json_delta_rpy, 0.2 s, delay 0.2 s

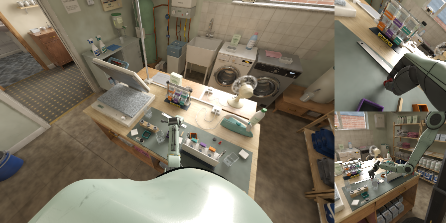R 619 270 46, 0 -1 -100, 99 12 0, 0, tips 18 43 148, 22 67 150, 8 52 83, -13 49 74. Base. Camera 95 40 944, 54 33 -78, 53 -85 0

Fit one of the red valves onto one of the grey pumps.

{"arm": {"position": {"x": -0.7, "y": -0.5, "z": 3.4}, "middle": {"middle_x": 0.0, "middle_y": 0.0, "middle_z": -2.4}, "ring": {"ring_x": 0.0, "ring_y": 0.3, "ring_z": -1.8}}}
